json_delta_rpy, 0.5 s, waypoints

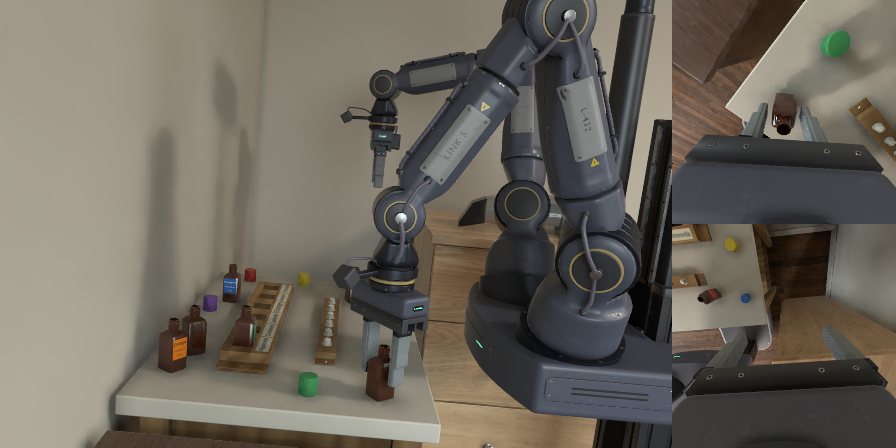R 357 -399 243, 0 0 -100, 0 -100 0, 110. L 359 260 40, 0 0 -100, 61 -79 0, 46. Base. Camera 434 1077 383, 1 -99 -17, -100 -2 8

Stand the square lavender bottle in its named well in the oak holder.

{"right": {"position": {"x": 0.2, "y": 0.1, "z": -0.1}}, "left": {"position": {"x": 0.5, "y": 0.2, "z": -0.3}, "grip": 0.18}, "base": {"forward": 0.1, "left": -0.1, "turn_left": 0.0}}
